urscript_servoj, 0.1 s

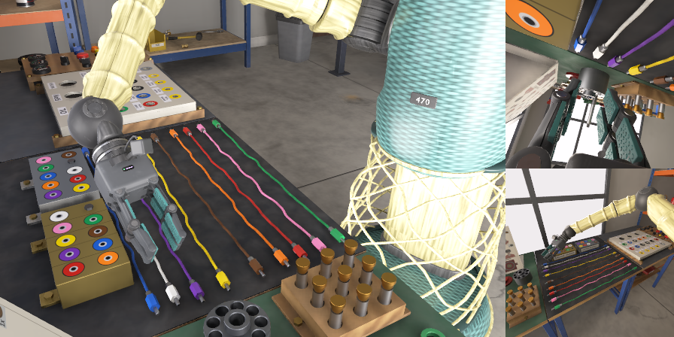R joints 117 38 42 87 7 -39 84, 875 -119 96, 16 83 -53, -98 19 0, 35. Torso joints 474. Base. Camera 1183 324 531, -66 -56 -51, -65 76 0
servoj([2.0377, 0.6679, 0.7300, 1.5245, 0.1232, -0.6847, 1.4730])
rq_move(175)
set_torso([0.474])
set_base([0.000, 0.000, 0.0000])

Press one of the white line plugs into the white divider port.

servoj([1.9667, 0.7415, 0.7990, 1.5973, 0.1951, -0.5317, 1.3967])
set_base([0.000, 0.000, -0.0002])
